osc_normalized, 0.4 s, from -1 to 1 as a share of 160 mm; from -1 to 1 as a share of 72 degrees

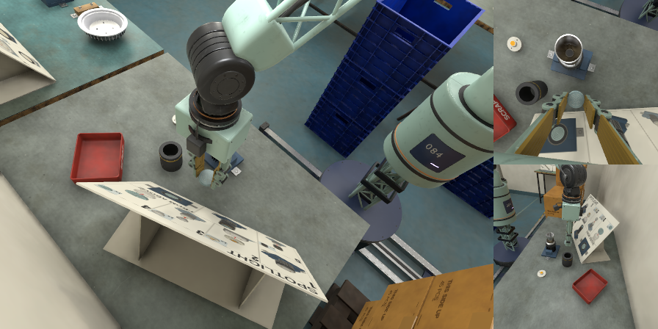R 803 -454 77, -2 0 -100, -16 99 1, 43. Base. Camera 1057 -246 678, -49 -23 -84, -66 73 19

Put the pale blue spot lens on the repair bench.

[0.010, 0.001, -0.214, 0.000, 0.000, 0.000, 0.62, 0.000, 0.000, 0.000]
